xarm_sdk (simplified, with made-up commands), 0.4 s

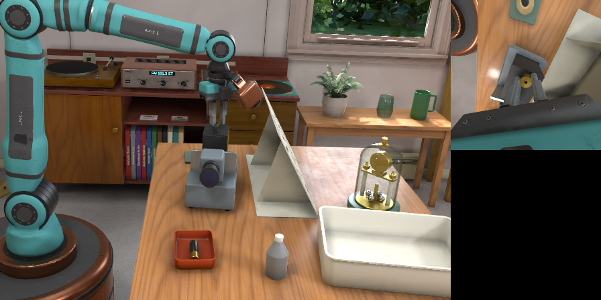R 609 191 196, 0 0 -100, 62 79 0, 22. Camera 1094 -1246 725, -28 88 -38, 95 32 5
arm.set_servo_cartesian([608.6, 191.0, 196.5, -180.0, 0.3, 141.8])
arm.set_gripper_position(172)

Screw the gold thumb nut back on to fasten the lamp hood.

arm.set_servo_cartesian([608.6, 190.1, 202.9, -179.9, 0.2, 141.4])
arm.set_gripper_position(264)
